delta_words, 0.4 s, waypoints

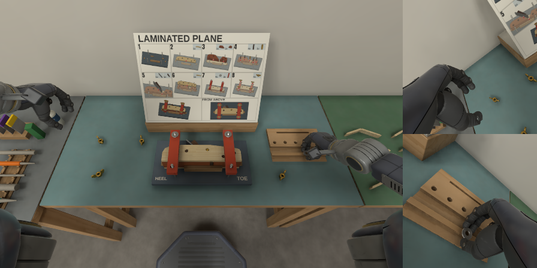R 386 641 328, 0 100 0, 0 0 100, 17, tips 15 31 124, 24 64 126, 6 63 125, -10 41 63, -21 39 57. L -377 424 329, 0 100 0, -1 0 -100, 43, tips 15 -18 125, 24 -75 126, 6 -76 125, -10 -40 66, -21 -39 59. Base. Head 0 57. Camera 666, 0 84 54, 100 0 0

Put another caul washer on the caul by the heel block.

R left 39 up 46 near 7 ccw 2 close 15t501510497i499494497m499494498r500500496l501500497 L right 0 open 1t500500500i500501500m500501500l500500499 B500500500
